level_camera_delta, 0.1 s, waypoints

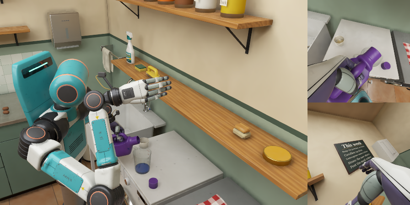R 9 360 889, 73 8 68, 64 -43 -64, 93, tips 15 -10 122, 21 103 119, 4 105 123, -13 105 119, -28 101 98. L -205 971 1420, 16 67 -73, -49 -58 -65, 0, tips 16 -52 115, 24 -49 118, 6 -37 107, -12 -33 98, -21 -42 100. Camera 1202, 0 44 90, 100 0 0

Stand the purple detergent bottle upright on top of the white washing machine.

R500500499 L499496501503500504500t500489494i496509495m504510487r498508490l505508494
